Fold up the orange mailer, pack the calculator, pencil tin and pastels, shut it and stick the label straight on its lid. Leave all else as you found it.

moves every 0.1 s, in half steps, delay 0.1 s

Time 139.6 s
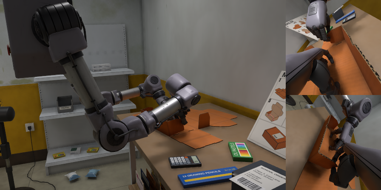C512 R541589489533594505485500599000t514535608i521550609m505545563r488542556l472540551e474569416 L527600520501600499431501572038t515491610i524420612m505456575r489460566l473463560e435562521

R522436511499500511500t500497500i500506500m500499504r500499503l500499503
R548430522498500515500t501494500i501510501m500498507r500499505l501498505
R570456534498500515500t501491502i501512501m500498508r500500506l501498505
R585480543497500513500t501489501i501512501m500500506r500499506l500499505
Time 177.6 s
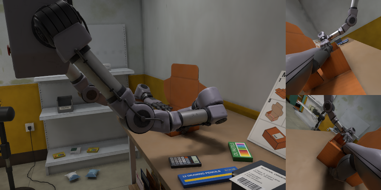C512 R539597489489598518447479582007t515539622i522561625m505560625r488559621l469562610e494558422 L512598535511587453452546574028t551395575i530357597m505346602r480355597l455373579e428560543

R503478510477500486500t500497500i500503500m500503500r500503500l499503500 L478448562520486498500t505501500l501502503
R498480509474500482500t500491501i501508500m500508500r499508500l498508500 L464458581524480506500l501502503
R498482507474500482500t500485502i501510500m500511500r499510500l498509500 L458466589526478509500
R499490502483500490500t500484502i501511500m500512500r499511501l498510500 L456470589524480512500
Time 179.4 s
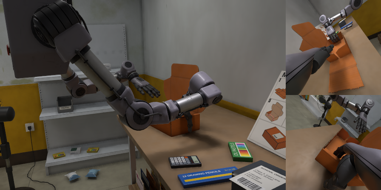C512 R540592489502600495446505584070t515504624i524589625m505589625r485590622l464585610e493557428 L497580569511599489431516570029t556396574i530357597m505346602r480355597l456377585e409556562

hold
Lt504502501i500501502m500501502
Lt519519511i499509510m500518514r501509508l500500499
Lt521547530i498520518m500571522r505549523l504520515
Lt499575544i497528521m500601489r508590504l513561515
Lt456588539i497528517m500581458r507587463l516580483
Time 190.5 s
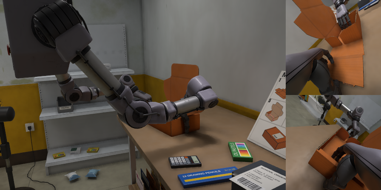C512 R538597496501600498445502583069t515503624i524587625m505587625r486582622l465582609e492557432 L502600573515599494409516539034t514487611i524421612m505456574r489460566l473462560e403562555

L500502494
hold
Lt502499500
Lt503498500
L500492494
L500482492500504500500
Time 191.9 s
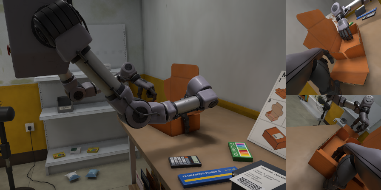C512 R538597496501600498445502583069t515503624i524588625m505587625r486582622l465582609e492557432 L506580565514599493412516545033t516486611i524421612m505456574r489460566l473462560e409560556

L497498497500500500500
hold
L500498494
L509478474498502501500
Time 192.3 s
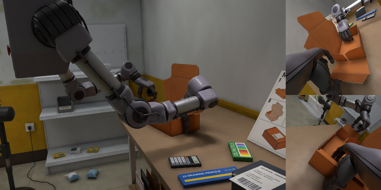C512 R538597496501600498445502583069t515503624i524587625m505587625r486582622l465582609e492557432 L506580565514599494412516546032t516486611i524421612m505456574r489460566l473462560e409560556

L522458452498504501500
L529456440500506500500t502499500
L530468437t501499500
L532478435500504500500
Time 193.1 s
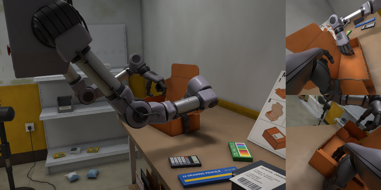C512 R538597496501600498445502583069t515503624i524587625m505587625r486582622l465582609e492557432 L519569540513599492416515552033t516486611i524421612m505456574r489460566l473462560e427562539

L534512434499506498500t500499500
L529520442499506498500
L522528452500504500500t499499500
L514530467500504500500
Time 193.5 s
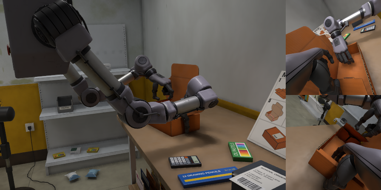C512 R538597496501600498445502584069t515503624i524588625m505587625r486582622l465582609e492557433 L526573527513599491418516555032t516486611i524421612m505456574r489460566l473462560e432563528

L507528479500504500500t499500501
L500518492500504500500t499501501
L498508499
Lt499502501
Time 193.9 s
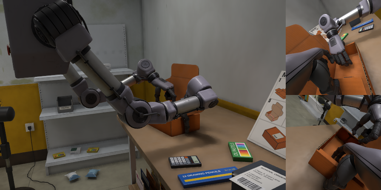C512 R538597496501600498445502584069t515503624i524588625m505587625r486582622l465582609e492557432 L527576525513599491419516557032t515485611i524421612m505456574r489460566l473462560e433563525

L498502501
hold
Lt500502500
L496500501
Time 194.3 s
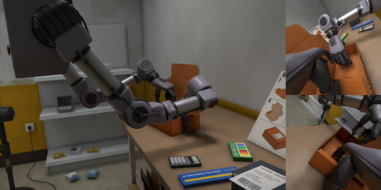C512 R538597496501600498445502584069t515503624i524588625m505587625r486582622l465582609e492557432 L527576525513599491419516557032t515486611i524421612m505456574r489460566l473462560e433563525

L491478513
L481452528
L472436547500504500500
L463438560500510500500
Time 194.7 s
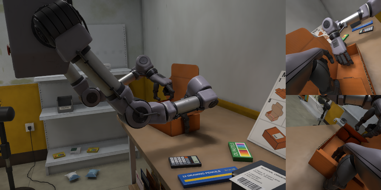C512 R538597496501600498445502584069t515503624i524588625m505587625r486582622l465582609e492557432 L524568530513599491420516558034t515488611i524421612m505456574r489460566l473462560e433562532

L454452571500514500500
L446466580498516501500
L440486583498516499500t500499500
L438500584498518499500
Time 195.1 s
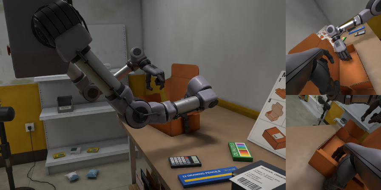C512 R538597496501600498445502584069t515503624i524588625m505587625r486582622l465582609e492557432 L513560546513599489427517566034t515488611i524421612m505456574r489460566l473462560e427557550

L438508584498518499500
L438510584498518499500
L436510584498516499500
L438510582498516501500
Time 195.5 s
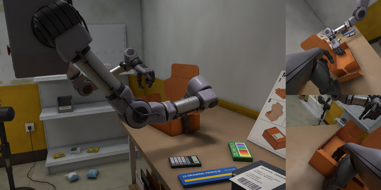C512 R538597496501600498445502584069t515503624i524588625m505587625r486582622l465582609e492557432 L500561563513598485436520574033t515487611i524421612m505456574r489460566l473462560e416553564

L447508571498514501500
L461506553499512498500
L469504538500508500500
L478504527500506500500
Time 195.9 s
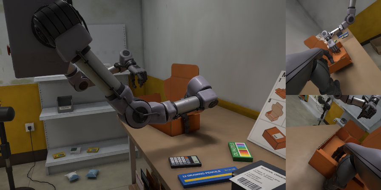C512 R538597496501600498445502584069t515503624i524587625m505587625r486582622l465582609e492557432 L491562576513598483443521579033t515487611i524421612m505456574r489460566l473462560e410548571

L488502516
hold
hold
hold
hold
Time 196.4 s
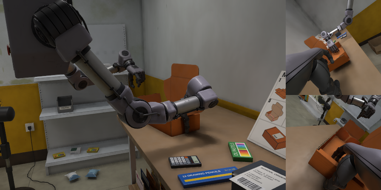C512 R538597496501600498445502584069t515503624i524588625m505587625r486582622l465582609e492557432 L490563578513598483444521580033t515487611i524421612m505456574r489460566l473462560e409547572

hold
Lt500501502i500498504m500500503
Lt500506508i501490510m500497518r500502509l500501503
Lt500516512i501481512m500484538r500493535l501503520
Lt500521509i502480507m500452545r498467552l497482544
Lt500517503i501490503m500442530r496441542l489446542
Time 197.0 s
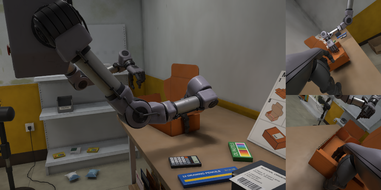C512 R538597496501600498445502584069t515503624i524588625m505587625r486582622l465582609e492557432 L490563578513598483444521580058t515499622i525404624m505448606r489459592l474466574e409547572

Lr496448519l488440521
Lt500504499i500497499m500481500r497471502l492462500
Lm500494499r499486498l497485495
Lr499492499l498491496
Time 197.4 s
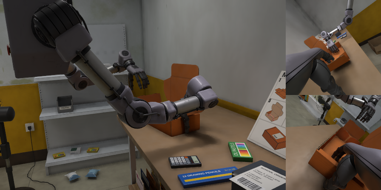C512 R538597496501600498445502584069t515503624i524588625m505587625r486582622l465582609e492557432 L490563577513598483444521580096t515512623i526396625m505395626r485400623l462405607e409547572

L498502501t500499500i500504501m500501500r500499499l500499500
L503510495501504502500t500496501i499508501m500505500r501506500l501504502
L509518487503510503500t500492501i499508501m500508500r501509500l501504502
L514530484505516505500t500491501i499506500m500505500r500505500l501503501
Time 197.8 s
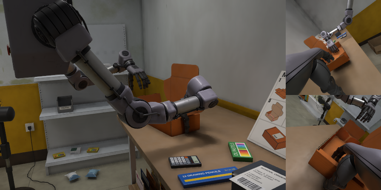C512 R538597496501600498445502584069t515503624i524587625m505587625r486582622l465582609e492557432 L490563577512598483445521581096t515511623i525399625m505396625r484398622l461403606e410548571

L515540487507518504500t500493501i500504500m500505500r500504500l501502501
L512544492509518504500t500498500i500501500m500501500
L507542496509514504500t500492501i500504501m500503500
L516528475505508503500t500499500i500501500l500499500
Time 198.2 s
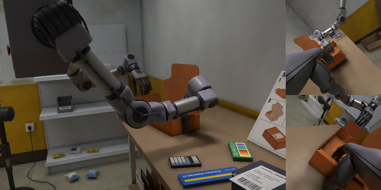C512 R538597496501600498445502584069t515503624i524588625m505587625r486582622l465582609e492557433 L494572575507599488456514589083t515502624i525405625m505403625r485405622l462406607e418549567

L529510446498502501500t500497500i500502500m500501500r500501500l500501501
L540502427493500498500t500494500i500504500m500502500
L539500425490500494500t500490500i500505500m500503500r500502500l500502501
L538500427485500492500t500490500i500505500m500504500
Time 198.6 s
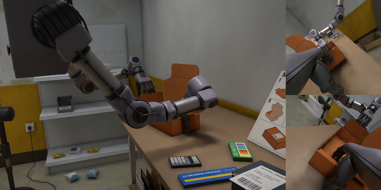C512 R538597496501600498445502584069t515503624i524588625m505587625r486582622l465582609e492557433 L500574563507599485458516589072t515495625i524410626m505406625r485406622l462407608e424553559

L535500432481500491500t500504500i500499500m500501500r500501500l501503501
L532508437479500491500t500506500i500498500m500503500r500503500
L529516446481500491500t500503500i500500499m500501500r500501500l500499500
L524524452488500493500t500502500i500499500r500503500l500501501
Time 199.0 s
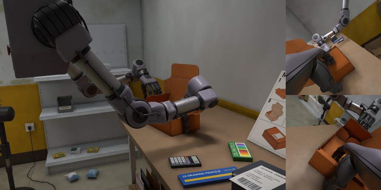C512 R538597496501600498445502584069t515503624i524588625m505587625r486582622l465582609e492557432 L508575549513595473459530586069t515495625i524411626m505410625r485409622l463410609e428556551

L521526457t500495500i500502500m500501500r501506500l501505501
L518524462507500504500t501484499i499508500m500504500r501506500l501506501
L516520467519500509500t501475498i499513500m500506500r500505500l501504500
L511518474527500513500t502473495i499516499m500509500r500503500l500500499
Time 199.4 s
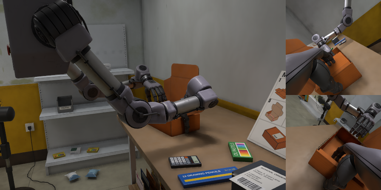C512 R538597496501600498445502584069t515503624i524588625m505587625r486582622l465582609e492557432 L513580540513595473460530586054t515484625i524417625m505415625r486414622l465418611e431558545

L509520479529500515500t499509500i500498500m500502500l499497499
L506520486527500513500t499516501i501494500l499497499
L503524487524500512500t499512501i500496500m500502500r500505500l500501499
L499520496519500507500t500505500i500498500m500500501r500502500l500498498
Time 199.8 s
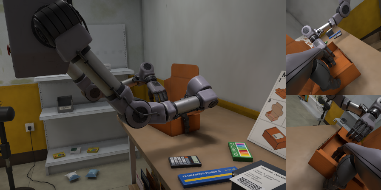C512 R538597496501600498445502583069t515503624i524588625m505587625r486582622l465582609e492557432 L515584537504600492458509590054t515487624i524418625m505418625r486417622l465420611e435558539

L496520501514500504500t500499500i500501500l498492498
L496520501509500504500t500497500i500501500m500500501r500501500l499495498
L494518502508500506500t500492500i500504500m500502500r501506500l500501499
L495516504510500506500t501492500i500504500l501507499
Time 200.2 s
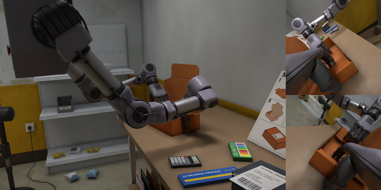C512 R538597496501600498445502584069t515503624i524588625m505587625r486582622l465582609e492557432 L515588537500600501458499591053t515487624i524419625m505419626r486420622l464416610e435559537

L495514505509500504500t501494499l501507500
L495514504509500504500t500495499i500505500m500504500r500504500l501507500
L495514504510500506500t500496500m500504500r500504500l501506500
L495514504510500506500t500497500i500504500m500504500
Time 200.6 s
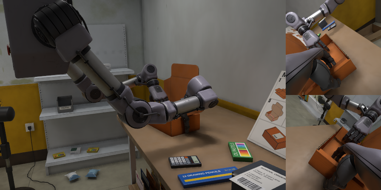C512 R538597496501600498445502584069t515503624i524588625m505587625r486582622l465582609e492557432 L514590538497600508458492590040t515479624i523424625m505423625r487426622l466425610e436559536

L495514504507500504500t500496500i500504500m500504500r500503500l501503500
L495512504505500503500t500496499i500505499m500504499r500503500l501503500
L493512506t500496499m500503499r500504500l501504500
L493510506495500497500i500504500m500503500
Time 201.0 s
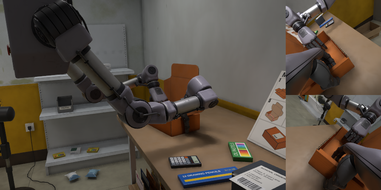C512 R538597496501600498445502584069t515503624i524588625m505587625r486582622l465582609e492557432 L514592539494599512458487590031t516474623i523428625m505428625r487431622l467430609e436559535

L492508508488500493500t500498500
L492504508485500492500r500502500l500501500
L493504510483500492500t500498500i500503500m500502500l500502500
L493504510483500492500t500498500i500504500r500502499
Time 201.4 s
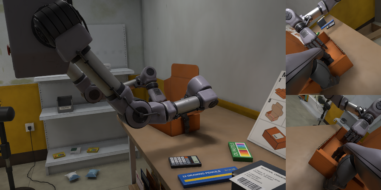C512 R538597496501600498445502584069t515503624i524588625m505587625r486582622l465582609e492557433 L513593539499600504458496591027t516472623i523429625m505429625r487432622l468432609e433560538

L492504508483500492500t500497499i500505499m500503499l500502500
L490504509488500495500t500496499i499507499m500504499l500502500
L491502511491498498500t500495499m500505499
L490500509491500496500t500495499i499507498
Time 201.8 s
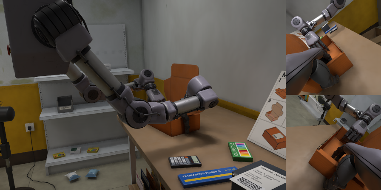C512 R538597496501600498445502584070t515503624i524588625m505588625r486582622l465582609e492557433 L513594540504600494458507590024t516469622i523429625m505430625r487432622l468435609e431560541

L492500508488500493500t500495499i499508498m500505499l500501500
Rm500500501r499507500l499507500 L494500508486500494500t501494499i499509498m500506499
Rt500501500m500500501 L495498505486500494500t501493498i499510498m500506498
L495498505491500496500t501492498i499511498m500507498r500503499l500501500
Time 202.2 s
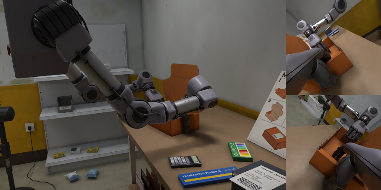C512 R538597497501600498445502584071t515504624i524590625m505589625r486586622l464587609e491557433 L512594541508598484458518589021t516467623i523430625m505431626r487432622l468435609e429559543

Ri500499500m500500501 Lt501490497i499511497
Lt501489497i499512497m500507498l500502500
Lt501488496i499513497m500508497
Lt501487496
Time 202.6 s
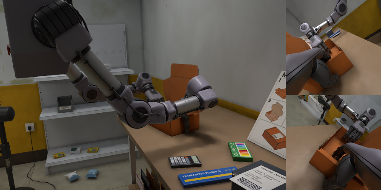C512 R538597497501600498445502584070t515504624i524590625m505590624r485589622l463589609e491557433 L512594541509598481459521589020t516466623i522431625m505431626r487433621l468436610e429559543

Lt501486495i499514496m500508497l500503499
Ri500498501m500500502 L495498504499498498500t501485495
L495498504497498497500t502483494i499515496m500509497
L495498505493500498500t502482494l500501500
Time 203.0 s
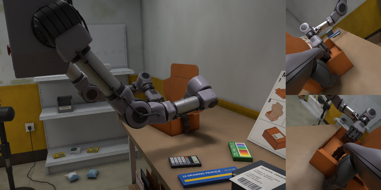C512 R538597497501600498445502584070t515504624i524590626m505590625r485589622l463589609e491557433 L512594541509598481458521588019t515466623i522431625m505432626r487433621l468436609e428560543

Ri500497500 L497498505493500498500t502481493i499516496m500509497r500503499l500501500
Rm500500502 Lt502480493m500510497
Lt503480492i499516495m500510497l500502500
L498496501t503479491i499516495r500502500l500502500
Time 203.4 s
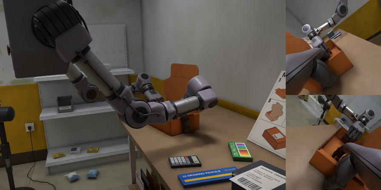C512 R538596497501600499445502584069t515504624i524589626m505589625r485589622l463589609e491557433 L512594541510597478458524588014t515464622i522434625m505435625r488435621l468436609e428559544

Lt503477490i499517494m500509496r500502500l500503500
hold
Lt504475489i499516495m500509497r500502500l500503499
Ri500499500m500502502 Lt504474488i499515495r500502500l499503499
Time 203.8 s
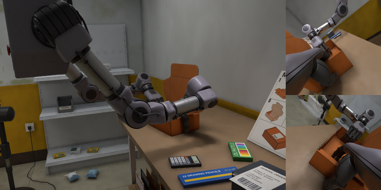C512 R538596497502600499445502584069t515504624i524589625m505588625r485589622l463589609e491558433 L512594542511597478458524588009t515462622i522438624m505438624r488437621l469438609e428560544

L499496498498500499500t505473487i499515495m500507498r500502500l499503500
Rm500503502 L501496498495500497500t505473486i499513495m500506498r500502500l498501500
L499496498493500498500t505472486i499514495m500507498r500502500l498502500
Rm500503502 L501494496495500497500r500502500l498503499
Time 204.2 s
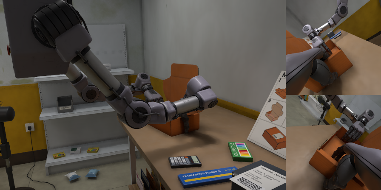C512 R538596497502600499445502584069t515504624i524589625m505588625r485589622l463589609e491558432 L511594542511597477458526587004t515460622i522441624m505441624r488439621l469440609e428559545

L501496496t505471485i499515494r500502499l498502500
Rm500504502 Li499516494m500508497r500502499l498502500
Li499515494l498502500
Lr500501500l498503499
Rm500504502 Lt506470485l497503499
Ri500499500m500505502 L500500494507500502500t505475488i499512495m500506497l497502500
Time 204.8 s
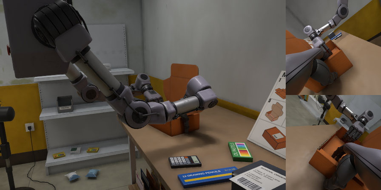C512 R538596497502600499445502584069t515504624i524589625m505588625r485589622l463589609e491558432 L511594542512596475459527587004t515461622i521442625m505442625r488441620l469440609e428559545

L502508491519500509500t504479491i499510497m500505498l497501500
L497518490t504481492i499509497m500504498l497501500
Ri500500501 L494526493498500499500t504483493i500508497l496501500
Ri500499500 L490536493488500495500t503485494l500499500
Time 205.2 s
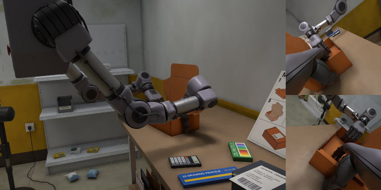C512 R538596497502600499445502584069t515504624i524589625m505588625r485589622l463589609e491557432 L511594542509598483458519589004t516460622i521441625m505442625r488441620l469440609e428560543

Ri500500499m500506502 L487544491489500497500t501487495i499510496
Ri500501500 L486548487492500500500t501488496i499510497r500500501
L486544487494500500500t501488496i499509497
Rm500506502 L486544487l500499500
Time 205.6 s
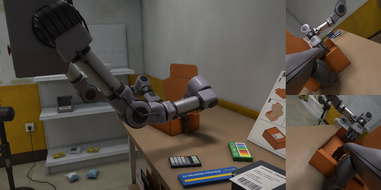C512 R538597497502600498445502583069t515504624i524589625m505589625r485589622l463589609e491558432 L511597542513596477459526588004t515460622i522441625m505442624r488441621l469439609e427560544

Rm500506502 L486542487497500503500t502488496r500502499
hold
Rm500506502 Lm500503499
Lt501489497i499507498
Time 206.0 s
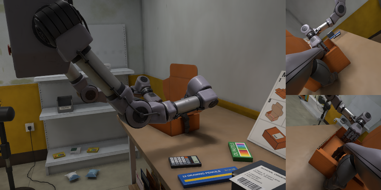C512 R538596497501600498445502583070t515504624i524589626m505589625r485589622l463589609e491557432 L511597542513596477460527588004t515461622i521441625m505442624r488442621l469437609e427560544

L489530489499500504500t501495499i500504499m500502500r500501500
L493516490502500506500t500501500i500501500m500501500r500499500
Ri500499500 L495504491506500507500i500499500m500499500l500499500
Rm500506503 L498494494508500506500t500501500r500499500
L501488496i500499500m500499500r500498500l500498500
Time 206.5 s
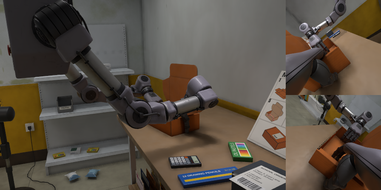C512 R538596497502600499445502584070t515504624i524590626m505590625r485589622l463589609e491558432 L511597541510598481459521589007t515463622i522440625m505441625r488441621l469437609e428560543

L502484499496500499500t501500500i500498500m500498500r500498500l499498500
R494506493 L501482502498500499500t501504500i501494500m500494500r499494500l499495500
R495480491494500500500 L500480500505500503500t500511501i501490500m500489500r499490501l498492500
R498446492498498501500m500505501 L499470498510500506500t500516501i501488500m500487500r499489501l498489500
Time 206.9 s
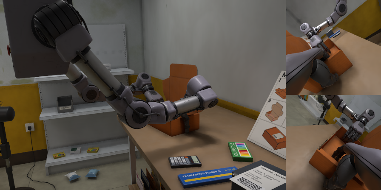C512 R538596496502600497446503584071t515504624i524589626m505593627r485589622l463589609e491558432 L512593541509598482458521589016t515467623i522436625m505437625r488436621l468433609e429560543

R505410495502498501500t500498500i500502500m500503499r500502500l500501500 L501456498509500504500t500516501i501488500m500487500r499488500l498490500
R506402484503502503500t500503500i500499500m500505498 L502432499509500504500t500514501i501489501m500488501r499488500l498490500
R500412463505508505500t500499500i500502500m500504498l500501500 L496408501512500507500t500512501i501489501m500489501r499488500l498489500
R492434436508516506500m500499499 L472412512510494506500t500512500i501489500m500489500r499489500
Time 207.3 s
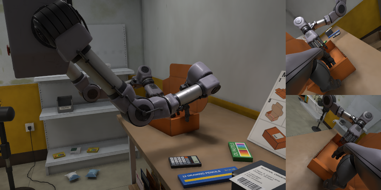C512 R538578493501600500446501584074t515505624i524589626m505599626r485591622l463590609e495555430 L511582541506599489458512590051t515487624i523420626m505420625r486420622l465419609e432558544

R487458410510522506500m500494499 L438436530502484501500t500509500i501491500m500491500r499491500l499495500
R481478397510524506500m500496500 L409464546496476499500
R480482393510526506500m500495500 L397474554493474498500l500499500
R482480393510528506500t500502500i500499500m500499500 L399480553493474498500r500499500l500498499
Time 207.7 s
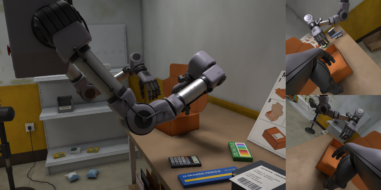C512 R536569475498600507460493591074t515503624i525591626m505594625r485591622l463590609e494559406 L498569548507599492447511584072t515497625i524410626m505410626r485410622l463411609e415559555

R483478395510526506500t500507500i500497500m500499500 L402482550493476496500
R484482407509522504500t500499500i500500499m500498500 L411484544493478498500
R487486425507518504500i500501500 L425486538495482497500l500501500
R491490446505514503500 L448490529498488499500l500502501
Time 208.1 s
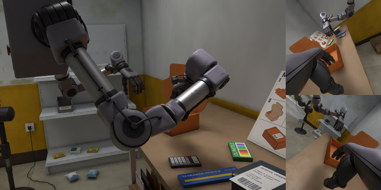C512 R532564455498599515477485596070t515506625i524589625m505592625r485591622l463590609e489552376 L478564558511599489434516573073t515497625i524410626m505409626r485409622l463410608e388552569

R496494464503510503500 L466494520498492499500
R498498478502506501500 L480498512498494499500
R499500490 Ll500498500
R499500498 L499502502
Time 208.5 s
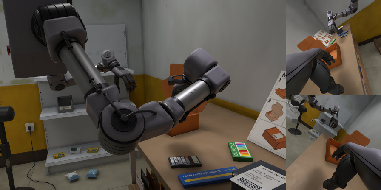C512 R531563449497599517483483597073t515503624i524591626m505591625r485591622l463590609e487548367 L472563561513598488430518569073t515497625i524410626m505409626r485409622l463411609e379547572

hold
hold
hold
hold
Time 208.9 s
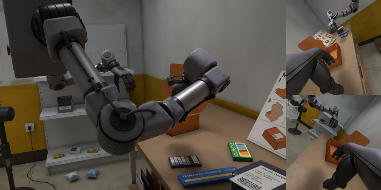C512 R531563448497598517483483597073t515503624i524591626m505591625r485591622l463590609e487547367 L472563562513598488430518569073t515497625i524410626m505409626r485409622l463411609e379547573

L502500499
hold
hold
R499502496498500501500
R497510476494504500500
